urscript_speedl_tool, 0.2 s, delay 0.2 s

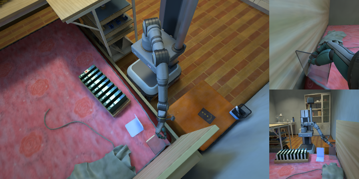R 122 960 59, 46 64 -61, -80 0 -60, 0, tips 13 31 105, 18 44 106, 3 44 106. Base. Camera 1135, -7 92 40, 100 8 0

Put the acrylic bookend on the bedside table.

speedl(in_tool([0.018, -0.004, -0.058, 0.00, 0.00, 0.00]), a=5)
rq_move(255)
set_thumb([0.020, 0.110, -0.080])
set_index([-0.010, -0.075, -0.051])
set_middle([0.004, -0.036, -0.028])
set_base([0.000, 0.000, 0.00])
